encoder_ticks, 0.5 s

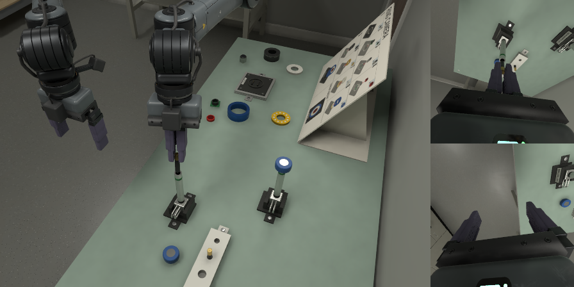R joints 10 -8 -43 84 6 -97 38, 385 70 1048, 0 0 -100, 0 100 0, 94. L joints -20 4 -5 117 32 -83 -8, 358 286 1052, 24 8 -97, -30 95 0, 9. Torso joints 726. Base. Camera 761 533 1563, -65 -26 -72, -38 92 0
2160,1952,1555,3001,2116,948,2481,94,1824,2098,1986,3382,2414,1105,1957,9,726,0,0,2048

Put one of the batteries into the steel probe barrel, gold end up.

2160,1952,1555,3001,2116,948,2481,94,1821,2080,1997,3367,2405,1126,1948,0,726,0,0,2048
